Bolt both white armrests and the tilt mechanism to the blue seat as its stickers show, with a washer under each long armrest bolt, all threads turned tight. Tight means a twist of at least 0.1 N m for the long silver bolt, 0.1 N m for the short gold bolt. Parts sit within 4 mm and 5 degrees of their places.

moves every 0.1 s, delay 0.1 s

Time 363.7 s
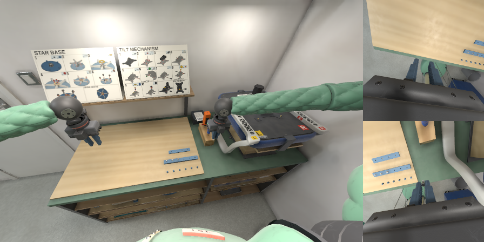C543 R554633367500600500599500517010e669543325 L397620343500600500599500516026e307556255 E494543

R550461504e530492455
R550463503e526494456
R552465503e524500455
R553469504e523505456
R557474505e520508457
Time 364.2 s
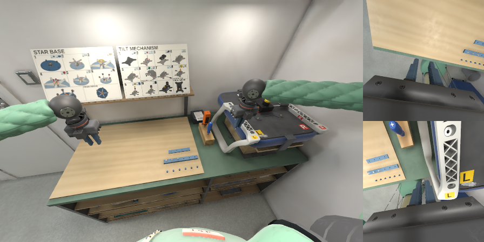C543 R581613370500600500599500517010e685542298 L397619343500600500599500516026e307556255 E494543

R560480504e516508459
R561487504
R562490505
R560494505
R560497505
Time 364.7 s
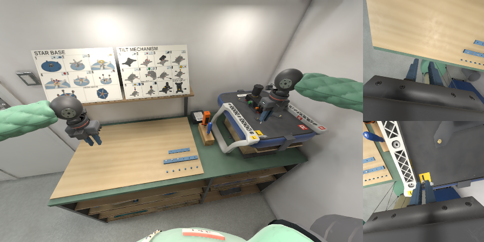C543 R614607373499600500599501516010e693549274 L397620344500600500599500516026e307556255 E494543

R561498505
R562499505
R562500505e503509480
R561500505e501509484
R560500504e500507488
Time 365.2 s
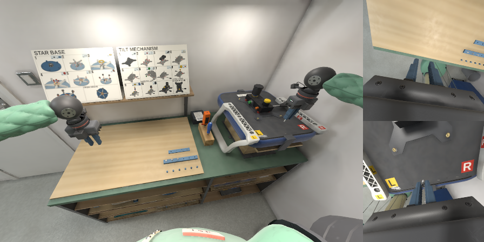C543 R648606376499600500599501517010e695554259 L397619344500600500599500516026e307556256 E494543

R559500505e500504492
R561501505e500503495
R560502505
R560504505
R555506504
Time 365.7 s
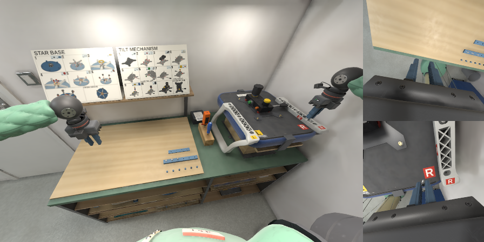C543 R681609379499600499599501516010e696557254 L397620344500600500599500516026e307556256 E494543

R542509503
R526512502
R511508501
hold
hold
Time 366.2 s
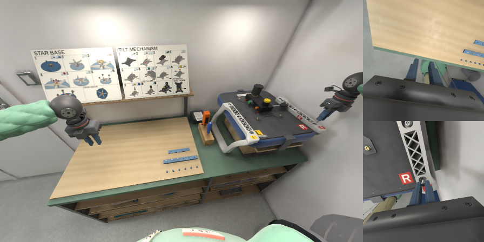C543 R694614381500600500599500516010e695556254 L396620344500600500599500516026e306556255 E494543

hold
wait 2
R498498498
hold
R498497498
hold
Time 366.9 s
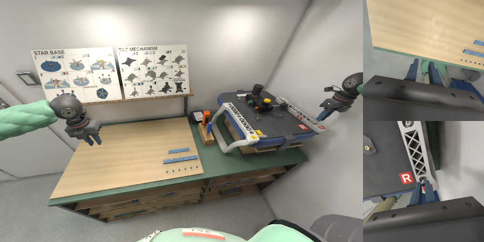C543 R694614381500600500599500516010e695557254 L397620344500600500599500516026e306556256 E494543

hold
hold
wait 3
R498503498
R498508498
R499509498
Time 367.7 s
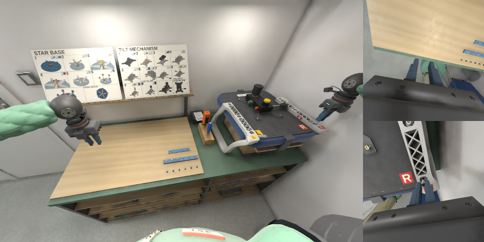C543 R694616380500600500599500516010e696557253 L397620344500600500599500516026e307556256 E494543

R499505499
R499503499
R499502499
R499501499
R499500499
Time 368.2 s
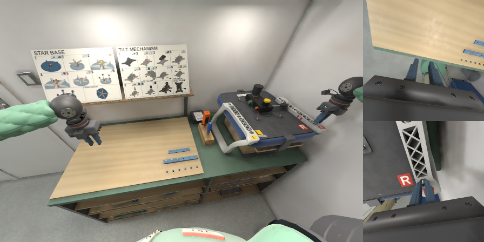C543 R694619380500600500599500516010e695557254 L397620344500600500599500516026e307556256 E494543

hold
hold
R499498498
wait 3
R499499499
R500501499
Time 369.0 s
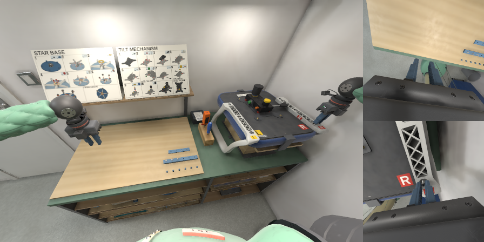C543 R694619380500600500599500516010e696557254 L397620344500600500599500516026e307556256 E494543

R500502499
R499502499
R499502499
R499501498
hold
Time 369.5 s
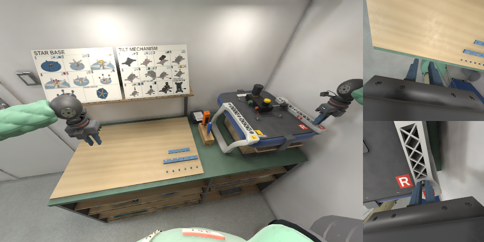C543 R694621380500600500599500516010e695557254 L397620344500600500599500516026e307556256 E494543

hold
R499498499
hold
R499498499500500500510
R499498499500500500504
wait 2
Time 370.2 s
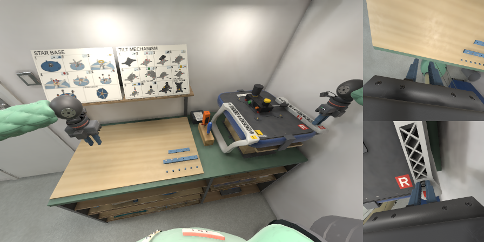C543 R694621380500600500599500516013e695556254 L397620344500600500599500516026e307556256 E494543

hold
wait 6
R494488498500500500510
R486480497
R469480496e499502502
R453484495e500501504
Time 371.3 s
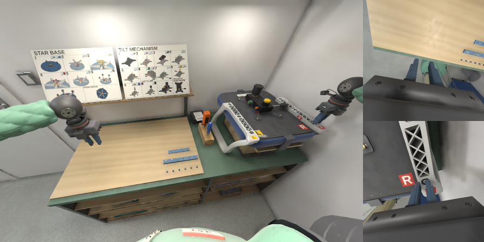C543 R690617380500600500599500516022e695557253 L397620344500600500599500516026e306556255 E494543

R443487495e499499508
R440491494
R439493494
R438495494
R438496494
